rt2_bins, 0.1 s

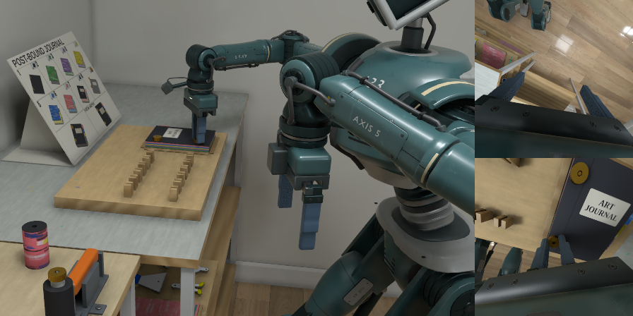R 376 -407 70, 1 0 -100, 27 -96 1, 20. L 320 306 201, -1 -2 -100, 0 100 -2, 110. Base. Camera 551 1015 586, -18 -91 -37, -98 17 5

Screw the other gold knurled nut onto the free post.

0 128 128 128 128 128 82 255 128 128 128 128 128 128 0 128 128 128
